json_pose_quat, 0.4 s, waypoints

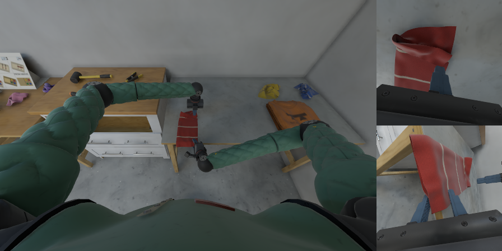R 550 -40 803, 84 26 -48, 50 0 87, 40. L 767 -47 862, -3 0 -100, 0 -100 0, 0. Base. Head 0 53. Camera 139 -2 1553, 60 0 -80, 0 -100 0
{"right": {"position": [0.550, -0.040, 0.803], "rotation": [0.272, 0.562, 0.651, 0.431], "gripper": 0.040}, "left": {"position": [0.767, -0.047, 0.862], "rotation": [0.001, -1.000, -0.001, 0.017], "gripper": 0.000}, "base": [0.000, 0.000, 0.000], "head": [0.000, 0.919]}

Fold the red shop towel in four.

{"right": {"position": [0.542, -0.040, 0.812], "rotation": [0.253, 0.575, 0.658, 0.415], "gripper": 0.020}, "head": [-0.001, 0.919]}
